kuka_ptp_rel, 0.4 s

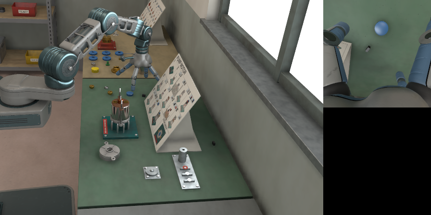R joints 15 -55 56 63 0 61 -16, 607 284 79, 0 0 -100, 56 83 0, 149, tips 0 -84 158, 123 0 139, 0 85 158, -123 0 139. Torso joints 580. Base. Camera 242 -1373 919, 25 83 -50, 97 -24 8

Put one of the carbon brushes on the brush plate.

PTP_REL {A1 -0.30, A2 1.21, A3 0.55, A4 -1.14, A5 -0.07, A6 0.69, A7 -4.35}
GRIP(119.9)
SET_thumb({thumb_x 0.0, thumb_y 13.4, thumb_z 0.2})
SET_middle({middle_x 0.0, middle_y -12.0, middle_z 0.2})
